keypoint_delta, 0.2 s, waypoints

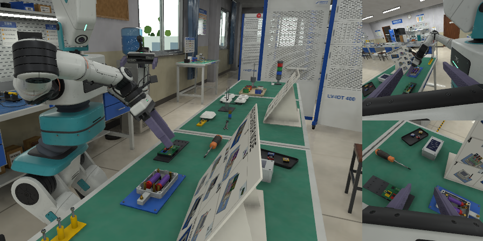R -38 325 848, 60 80 -3, -5 0 -100, 72. L -190 105 1181, 2 16 -99, -100 -4 -3, 128. Base. Camera 427, 0 29 96, 100 -1 0

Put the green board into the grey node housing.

R500502505473500536522500541 L500500500
